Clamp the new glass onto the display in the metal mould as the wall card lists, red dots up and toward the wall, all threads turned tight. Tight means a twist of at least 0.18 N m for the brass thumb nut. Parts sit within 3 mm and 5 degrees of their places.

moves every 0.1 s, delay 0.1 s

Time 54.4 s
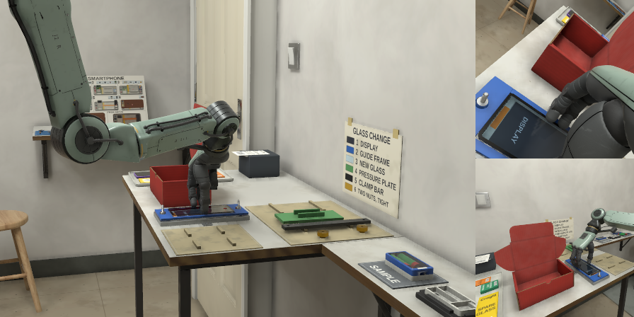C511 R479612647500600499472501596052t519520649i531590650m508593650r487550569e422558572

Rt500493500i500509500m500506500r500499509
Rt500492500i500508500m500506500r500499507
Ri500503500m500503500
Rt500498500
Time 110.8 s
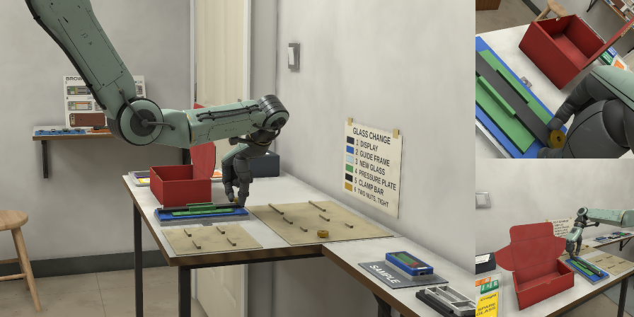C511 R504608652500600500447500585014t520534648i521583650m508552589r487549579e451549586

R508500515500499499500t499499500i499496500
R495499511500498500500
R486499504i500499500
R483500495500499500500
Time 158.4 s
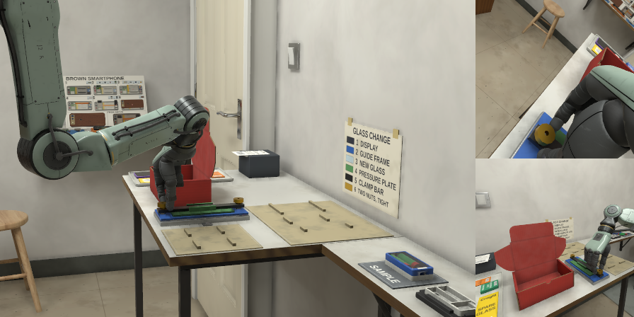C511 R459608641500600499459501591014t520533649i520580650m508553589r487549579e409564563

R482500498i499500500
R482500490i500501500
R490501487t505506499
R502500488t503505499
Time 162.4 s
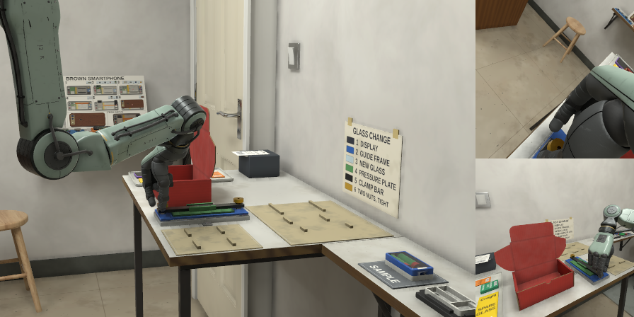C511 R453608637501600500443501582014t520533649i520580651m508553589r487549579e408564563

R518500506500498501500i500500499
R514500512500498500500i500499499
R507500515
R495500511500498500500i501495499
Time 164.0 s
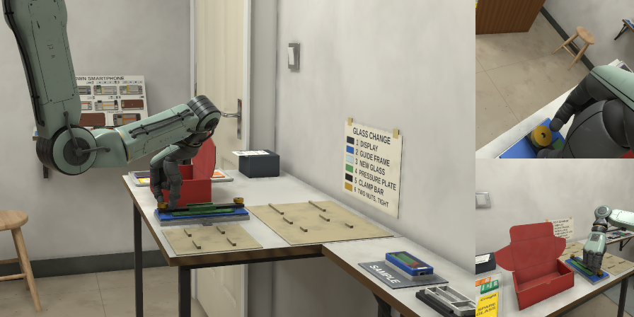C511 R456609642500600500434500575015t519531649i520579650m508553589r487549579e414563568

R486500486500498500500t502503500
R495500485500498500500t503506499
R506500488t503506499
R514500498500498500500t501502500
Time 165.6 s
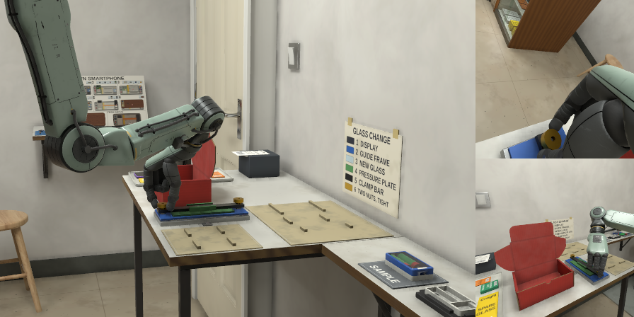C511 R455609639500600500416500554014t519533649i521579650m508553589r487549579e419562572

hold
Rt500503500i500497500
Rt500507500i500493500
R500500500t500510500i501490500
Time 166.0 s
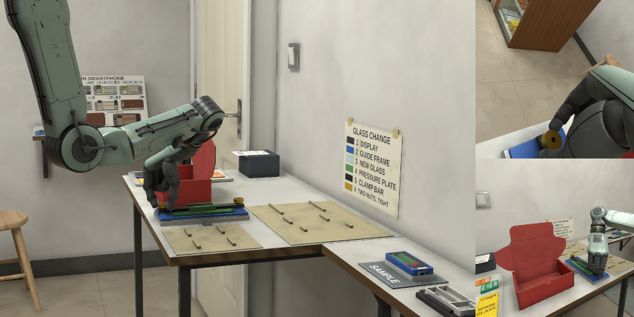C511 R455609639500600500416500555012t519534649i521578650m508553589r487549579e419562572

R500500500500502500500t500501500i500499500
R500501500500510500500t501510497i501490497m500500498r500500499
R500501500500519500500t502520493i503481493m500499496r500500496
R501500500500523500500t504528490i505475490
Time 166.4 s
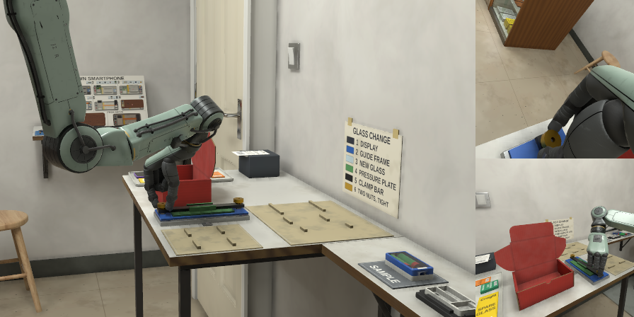C511 R455609639500600500422500563010t518535649i521575650m508553588r487549579e416563569

R501500500500523499500m500500496r500500496
R501500501501523499500t506528491i503474490m500500496r500500497
R501500501501523500500t506521494i500480493m500500496r500500497
R502500501500523499500t506517495i500485495m500500496r500500497
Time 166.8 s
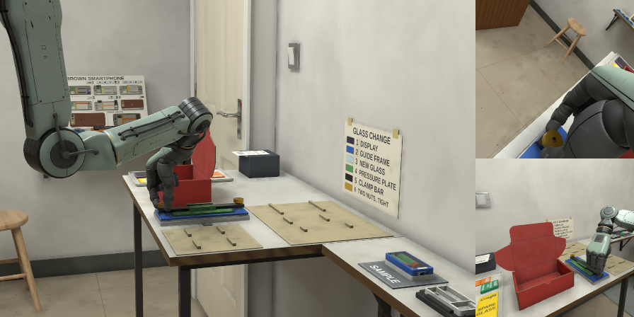C511 R455609639499600500449500586007t517537648i522574650m508552583r487549574e407564562

R503500501500524499500t506520494i502482494m500500496r500501497
R503500501500524499500t506522493i503479493m500500496r500501497
R503500500500523499500t506525492i503477492r500501497
R502500500501523499500t506528490i504475490m500501498
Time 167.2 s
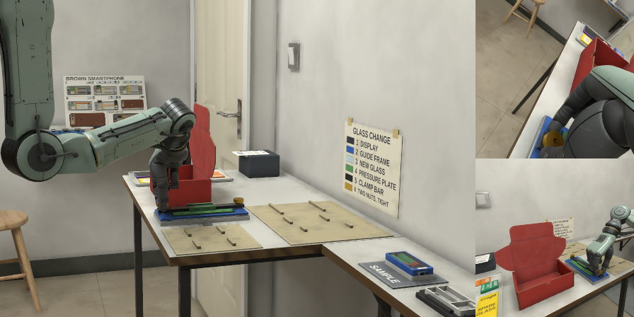C511 R455609639500600499483501599008t518537649i521574650m508552578r487550570e399564556

R501500499500523499500r500501498
R500500499500523499500t507527491m500502498r499502499
R501500500500524499500m500501499
R501499499500524500500
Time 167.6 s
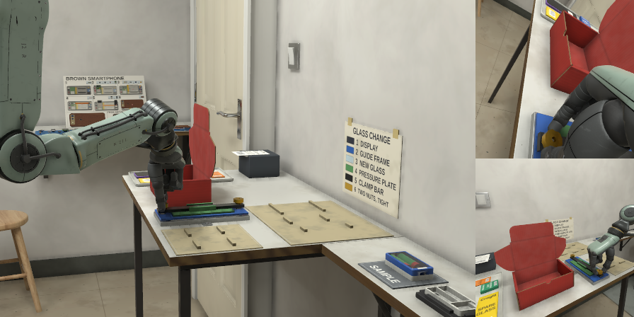C511 R455609640500600500518500598008t515537648i521574650m508554576r486551568e393563549

R501499499500521500500t510527491i504475491
R501500499500513499500
Rt513527491
hold
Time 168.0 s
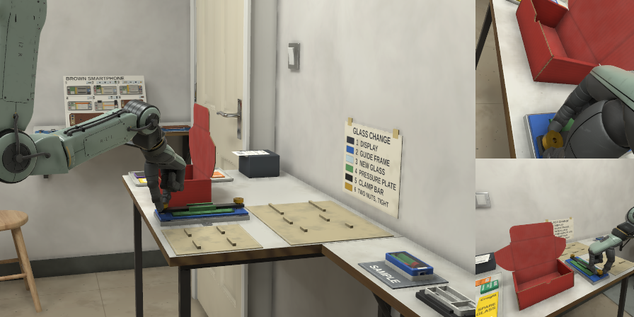C511 R455609640500600500541500591008t513537648i521574650m508554576r486552568e392562545

Rt515528491
Rt512521494i503481494
R503499497499497500500t504507498i501494498
R504499497499491500500t499500500i500501500
R504499498499487500500t499499500
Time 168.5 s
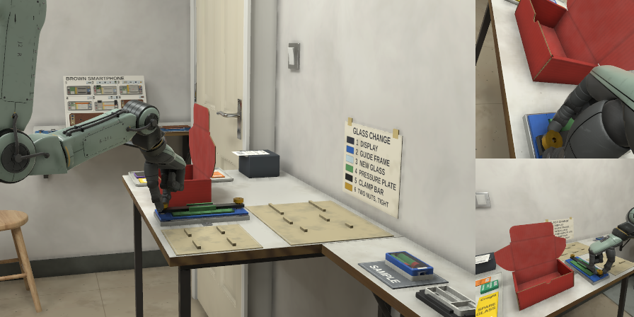C511 R455609639500600500537500593009t514537648i521576650m508554576r486552568e392563547

R502499498499484500500t498499500i499500500
R501500498499482500500t499499500
R500501499500483500500t500497500i500501499
R500501500500489500500t502493500i500504499m500499503r500498503
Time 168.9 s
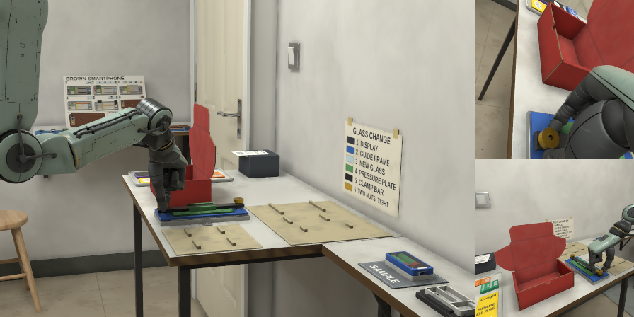C511 R456609639500600500514500599012t513535648i520578651m508554576r486552568e395563551

Rt504491500i499509499m500500505r501497507
Rt505494501m500500507r501497508
Rt504497500i499503500m500500507r500499507
R500500500500497500500t503501500i500499500m499499509r500499506
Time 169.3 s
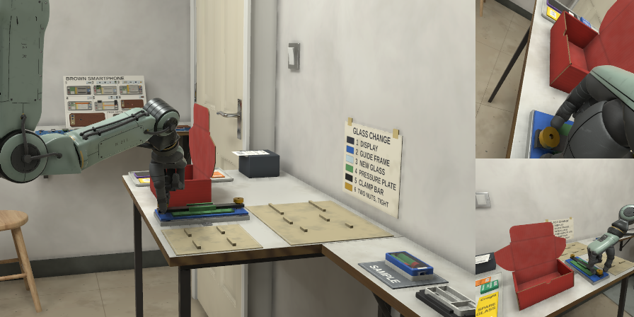C511 R456609639501600500508500600024t517527649i519587650m508554582r487549575e395564552

R499500500500485500500t502504499i500499500
R499500500500472501500t502509499i501495499m500499502r501500500
R500499501499467501500t501500500i500498500m500500501r500501500
R500499501499465501500t500502500i500497500
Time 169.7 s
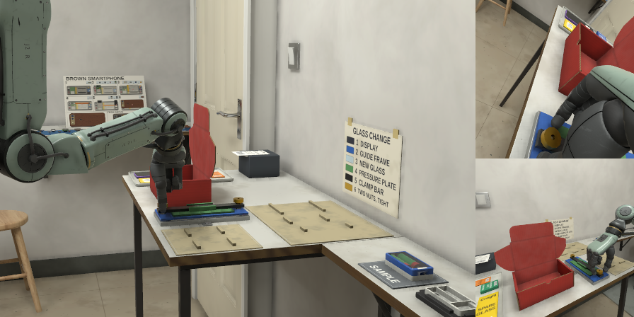C511 R456609639500600500479500598016t520533648i520584649m508552588r487548579e403564559

R499499500500465501500t500509498i501490498m500500498r500500498
R499499500500465501500t500501501i500499501m500500501r500500501
R499499500500465501500t500501501i500499501
R500499501500468501500t500501500i500499500m500500501r500500501
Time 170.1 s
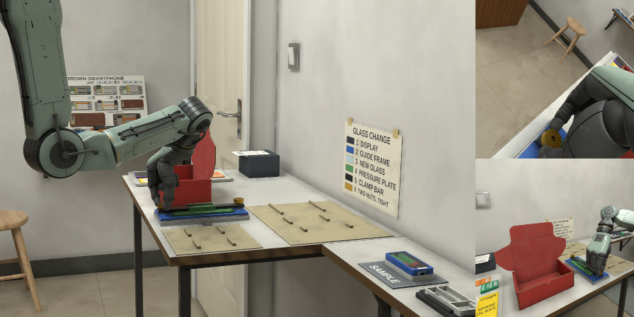C511 R456609639500600500432500573012t520535648i520580650m508552588r487549579e415563569

R500500501499480501500t501515496i502485496m500500497r500500497
Rt502524492i504476492m500500496
Rt502524492i504477493m500500496r500500496
Rm500500496r500500497
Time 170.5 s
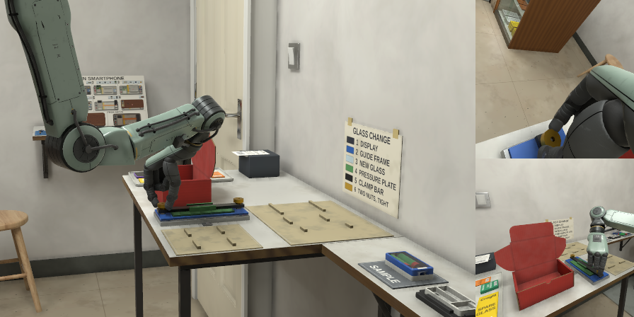C511 R456609639500600499416500555008t521537648i521576649m508552586r487549577e419562572

Ri503479493m500500496r500500497
R500499500500501500500t502524492m500500496r500500497
R500500500500510500500m500500496r500500497
R499500500500519499500m500500496r500501497
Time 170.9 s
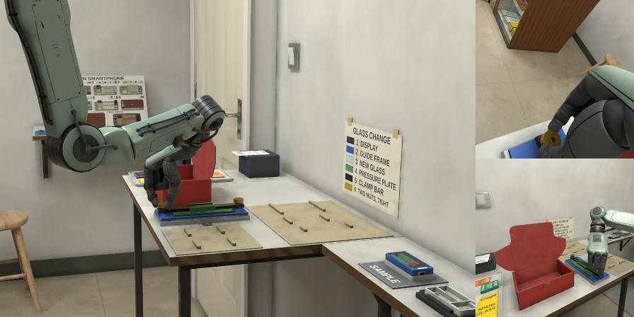C511 R456609639499600499418500557008t521537648i521576649m508552581r487549573e418563571

R499499499500522499500m500500497r500501497
R499500500500523500500m500501497r500501497
R500500501500523500500
R500499501500523499500t508521493i502483494m500502499r500501498
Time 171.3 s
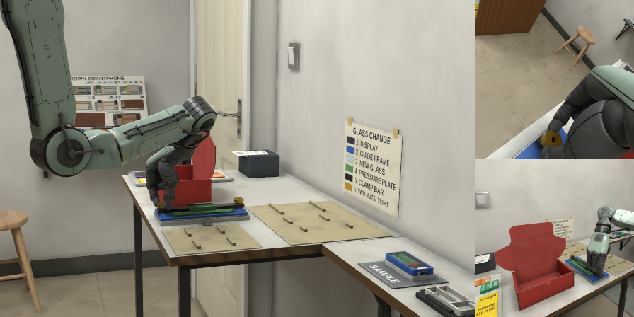C511 R455609639499600499442501581007t515538648i522575649m508553577r487550569e410564564

R500500500500523499500t509524492i502480493m500501499r499502499
R500500500501523500500t511524492
R500500500500523500500
R500499500500524499500t513524492i503481493
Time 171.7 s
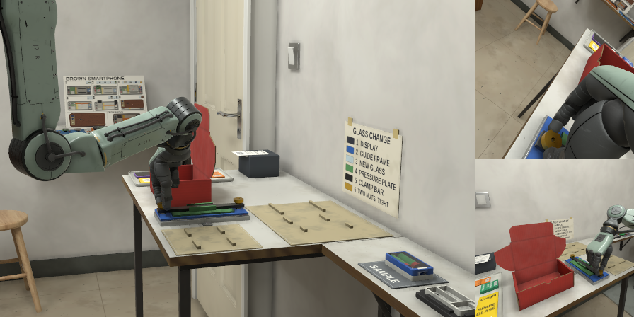C511 R455609639499600499474500596007t513538647i521575649m508554575r486552568e402564558

R500499500500524499500
R500500500500524499500t515524492
R500500500500524499500
R499500499500523500500t517524492
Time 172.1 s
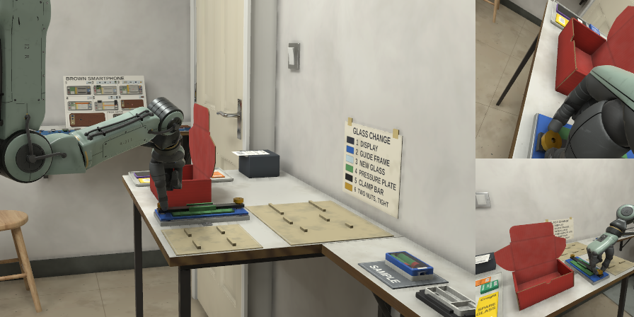C511 R456609639499600499510501600007t512538647i521575649m508554575r486552568e395564551

R497500499500523500500
R496499500500522499500
R495499500500514500500t517523492i503482494
hold
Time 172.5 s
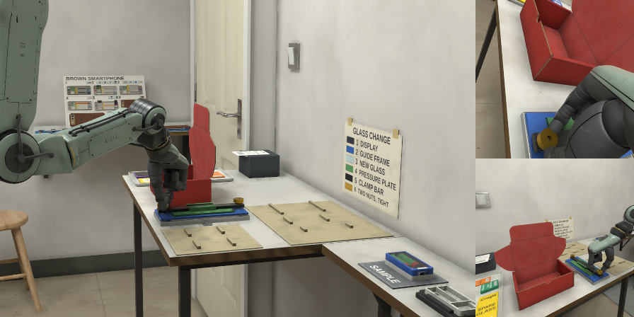C511 R457609639500600500541500591006t512539647i521575649m508554575r486552568e392563546

hold
R493500501500495500500t513518495i501486496
R491500502500490500500t505506499i500495499
R492500501499486500500t501500500i501500500
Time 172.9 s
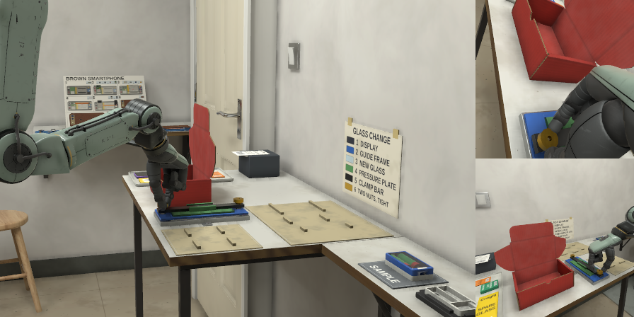C511 R456609639500600500538500593007t511539647i521576649m508554575r486552568e392563546

R494500501499483501500t501500500i501500500
R497501501500482501500t500500499i501500499
R499501500500483500500t500500499
R501500500500489500500t501499500i499502500
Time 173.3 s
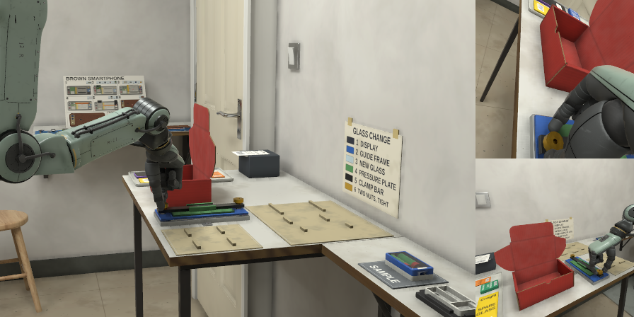C511 R454609640500600500513500599011t512536647i522577649m508554575r486552568e394563550

Rt503492501i498508501m500499504r500499503
Rt505490501i498509501m500498508r500499506
Rt506491501m500499510r500499506
R500500500500498500500t504499501i500500501m500499508r500499506
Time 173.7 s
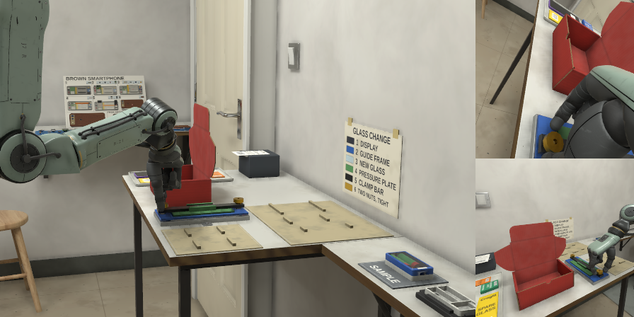C511 R454609640500600500507500600022t516527648i520585650m508552581r486551572e395564551

R500500500499485500500i500498500m500500503r501499505
R501500500499472500500t501503500m500500503r501498505
R502500500500467501500
R502500500500466501500t501502500i500499500m500501503r500499502
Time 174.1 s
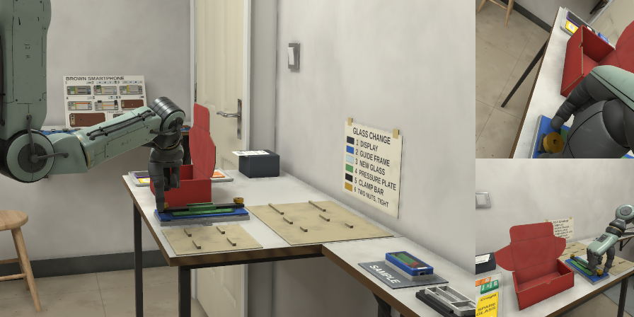C511 R455609639501600499479501598020t519528649i520584650m508552587r487549579e402564558

R502500500500466501500t501502500i500498500
R501500499499465501500t501509498i501492498m500500499r500500498
R501500499499465501500t500502500i500498500m499500501r500500501
R502500500500468501500t500503501i500497501r500500501
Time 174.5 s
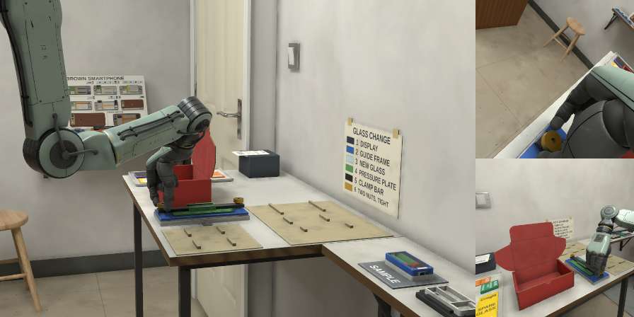C511 R455609639500600499432501573013t520534648i521579649m508552588r487548579e415563569

R501499500500480501500t499504501i500496501r500500501
R500499500t500509500i501491500
Rt500502500i501496500
Rt501511497i502490497m500500498r500500498
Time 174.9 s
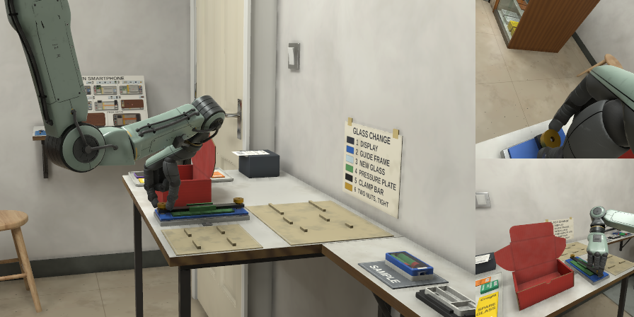C511 R456609639500600500416500555010t519535649i521577651m507552590r487548580e419562572

Rt502520493i503480493m501500496r500500496
Rt504527490i504476490
Rt502519494i502483494m500500496r500500496
R500499500500502500500t502511497i501491497m500500496r500500497
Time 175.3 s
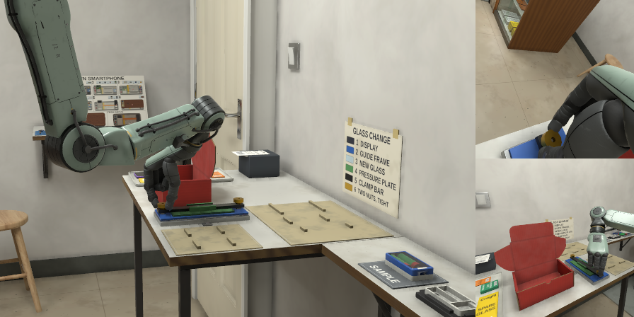C511 R456609639499600499416500555008t519536648i522575650m508552586r487548576e419562572

R500499500500510500500m500500496r500500497
R500500501500519499500m500500496r500501497
R500500501500522499500m500500496r500501497
R500499500500523500500t503514496i501488497m500500496r500501497
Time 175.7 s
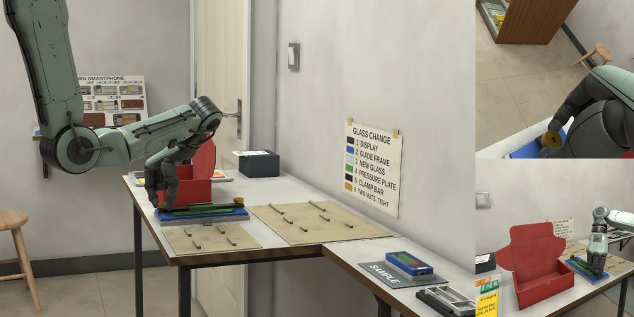C511 R455609639500600499429501570009t519536648i522576649m508553581r487549572e414563568

R501499501500524500500t503516495i501486496m500500497r500501497
R502500501500523499500t504519494i502483494m500501497
R501500500500523499500t505520494i503482494r500501498
R500500500501523499500i503482494r500502499
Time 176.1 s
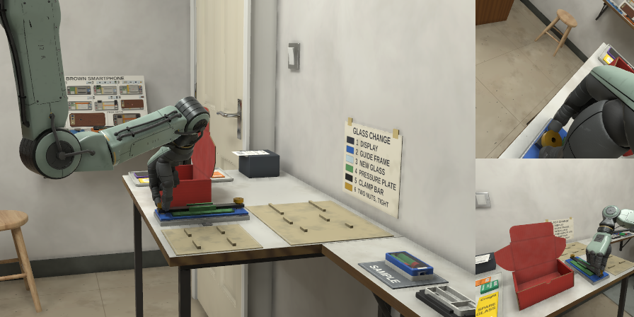C511 R455609639499600498458501591008t518537648i521575649m508553577r487550569e406564561

R500500500501523499500t506522493i502480493
R500500500500523499500t508525492i502478492
R501500500500523499500
R501499500500523500500t512525492
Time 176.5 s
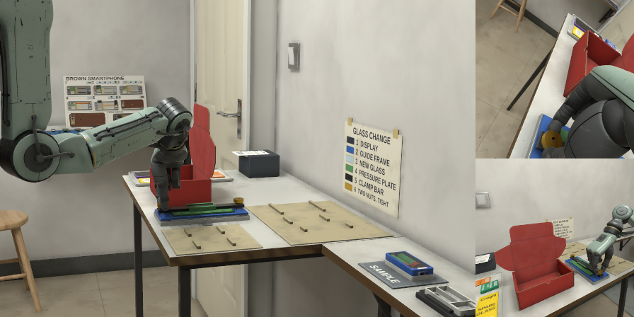C511 R455609639499600499492501600008t513537648i521575649m508554576r487552568e398564554

R501500500500524500500t514525492
R502500500500524499500
R500500499500524499500t516525491
R497500500500522499500
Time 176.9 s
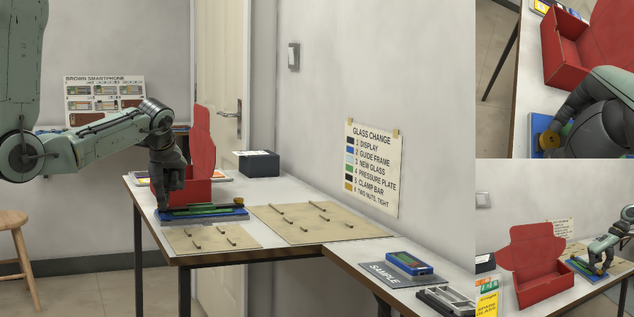C511 R456609639499600499527501596007t514537648i521574649m508554576r487552568e393563548

R496500500500513500500
Rt515525492i503480493
R498500500499501500500
hold
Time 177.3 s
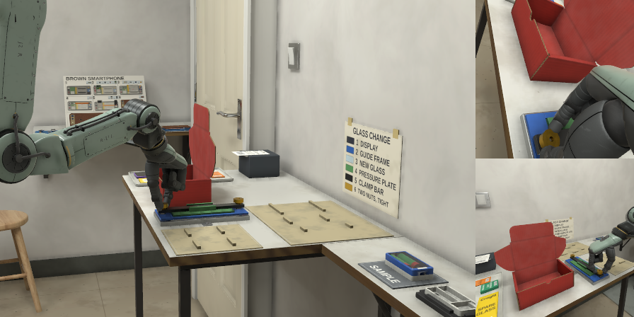C511 R456609639500600500543500590008t518537648i521575649m508554576r487552568e392563546

R498500500500500500500
hold
hold
R500500500500500500500
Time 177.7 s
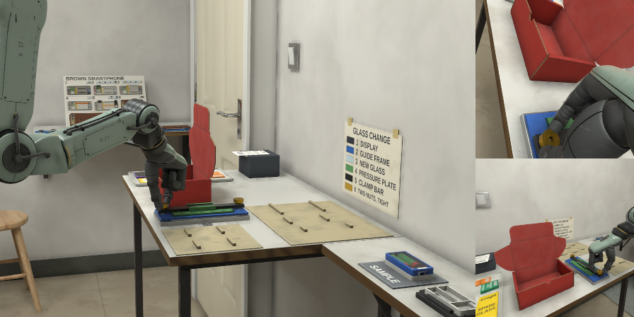C511 R456609639500600500543500590008t519537648i521575650m508554576r487552568e392563545

hold
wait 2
R500500500500500500500
hold
hold
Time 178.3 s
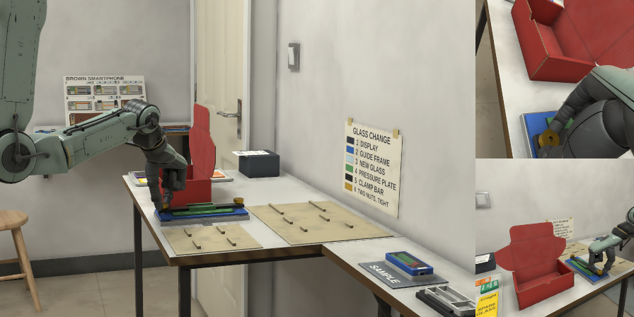C511 R456609639500600500542500591008t520537648i521575650m508554576r487552568e392563546

hold
R499500500500500500500t509524492i503480493
R498500501499496501500t504512497i501490497
R497501501499492501500t500499500i500499500
R497501501500487500500i500501500
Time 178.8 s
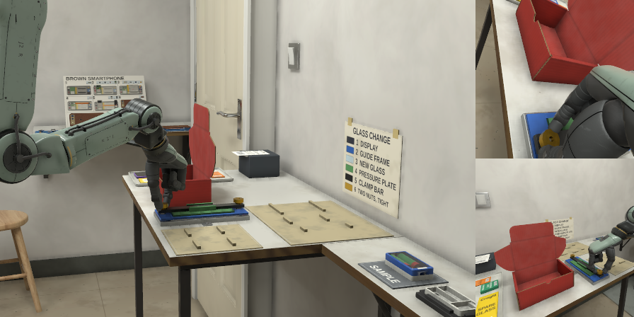C511 R456609639499600499536501593009t519536648i521576650m508554576r487552568e392563547

R498501500500483500500
R499500500500482500500t501500500i500501500
R500500500500484500500t501499500i500501500
R501500500500490501500t500494500i499505500m500500501r500499501
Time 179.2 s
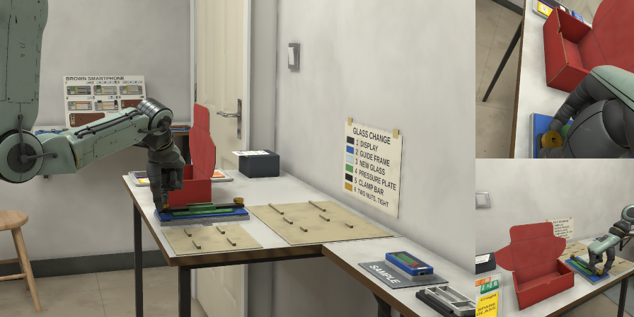C511 R455609640500600500511500599012t520535648i521578650m508554576r487552568e395563551

Rt500490500i499509500m500499506r500498505
Rt500492500i499507500m500500507r500499506
Rt500497500i500503500m500500507r500499506
R500497500m500500507r500499506
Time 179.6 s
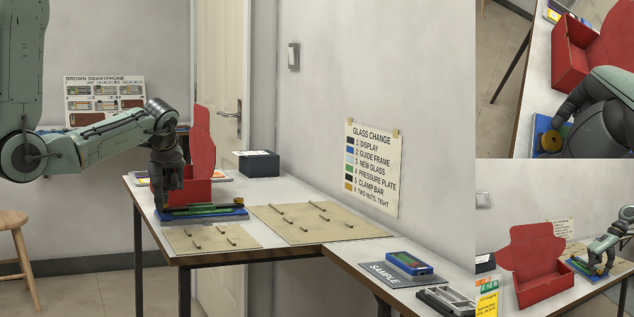C511 R455609639499600500508501600024t520526648i520586650m508553583r487550574e395564552

R500484500t500499500i500501500m500500503r500498505
R499469500m500500503r500499504
R499458501499500500500m500500502
R500452501r500500501
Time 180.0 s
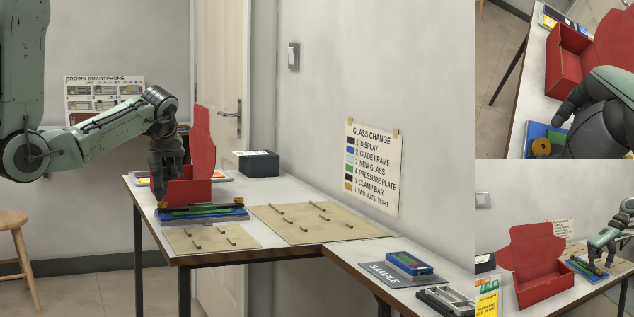C511 R455597640500600499508501600025t520525648i520587650m508553587r487549579e397564554

R501456500m499500502
R501465500
R500481500m500500501
R500494500
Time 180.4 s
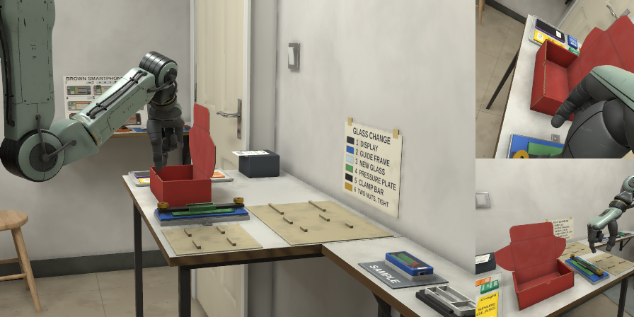C511 R455582640500600499508501600025t519525648i520587650m508552589r487549580e402564558

hold
hold
hold
hold
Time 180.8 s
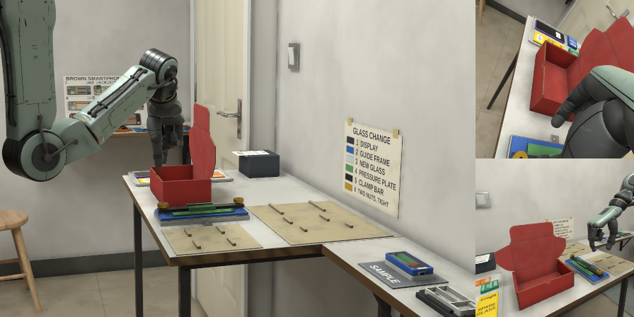C511 R455581640499600499508501600025t519525648i520587650m508552589r487549580e403564558

hold
hold
hold
hold
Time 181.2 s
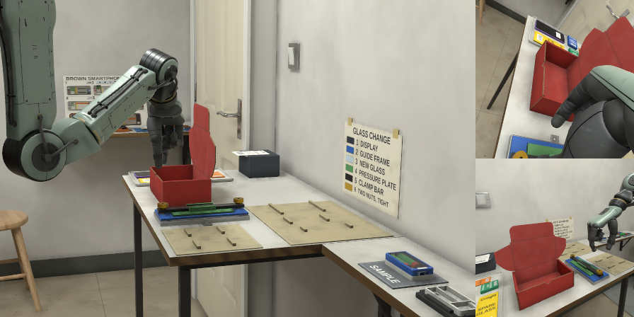C511 R455581640499600499508501600025t519525648i520587650m508552589r487549580e403564558

done
